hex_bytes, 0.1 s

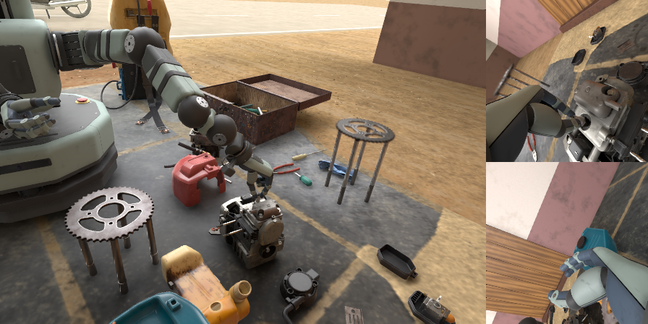R -345 224 528, 96 -29 0, 11 36 -92, 34, tips 13 16 105, 19 63 105, 6 62 105, -9 34 55. L 69 455 616, 1 100 0, -98 1 -21, 0, tips 13 -32 105, 13 -48 105, 5 -36 60, -8 -34 53. Camera 646, 3 51 86, 100 -6 0

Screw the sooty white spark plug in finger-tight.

8008007FF8008008009598008008008008008008008008008008008007FF7F98037FF7FDA7BFF07FB8188107FF80D7FF800800800800800800
